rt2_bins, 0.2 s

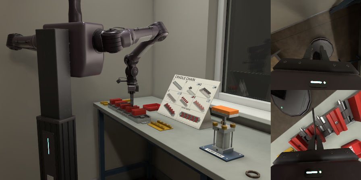R 423 -121 98, 0 0 -100, 87 49 0, 4. L 285 370 141, -1 0 -100, 57 -82 0, 26. Base. Camera -977 -970 471, 85 50 -17, 51 -86 0

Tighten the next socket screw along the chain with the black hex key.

0 128 128 125 128 128 128 254 128 128 128 128 128 128 196 128 128 128
